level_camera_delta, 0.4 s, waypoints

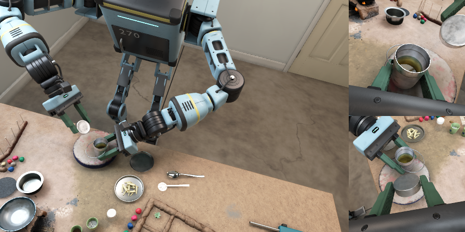R -198 696 561, 58 72 -38, -46 -10 -88, 49. L -126 767 515, -82 51 -27, -31 0 95, 47. Camera 814, 12 73 68, 99 -17 0

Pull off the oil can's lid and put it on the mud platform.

R433541536489549477495 L500500500500500500490
